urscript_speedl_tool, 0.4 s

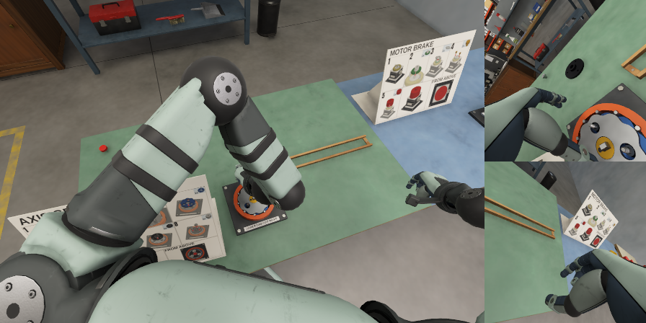R 448 544 213, 0 100 1, 38 -1 93, 20, tips 12 16 104, 13 62 105, 5 36 62, -8 34 55. L 18 616 274, 0 100 0, 49 0 -87, 81, tips 13 11 103, 20 -89 104, 5 -89 105, -8 -34 55. Base. Head 12 60. Camera 716, 0 87 50, 100 0 0

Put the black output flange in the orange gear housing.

speedl(in_tool([0.000, 0.000, 0.000, 0.00, 0.00, 0.00]), a=5) # right
rq_move(190) # right
set_thumb([0.000, 0.000, 0.000]) # right
set_index([0.000, 0.000, 0.000]) # right
set_middle([0.000, 0.000, 0.000]) # right
set_ring([0.000, 0.000, 0.000]) # right
speedl(in_tool([0.026, -0.052, 0.000, 0.00, -0.01, 0.31]), a=5) # left
rq_move(35) # left
set_thumb([0.000, -0.025, 0.003]) # left
set_index([-0.001, 0.026, 0.002]) # left
set_middle([0.000, 0.027, -0.001]) # left
set_ring([0.000, 0.000, 0.000]) # left
set_base([0.000, 0.000, 0.000])
set_head([0.00, 0.00])
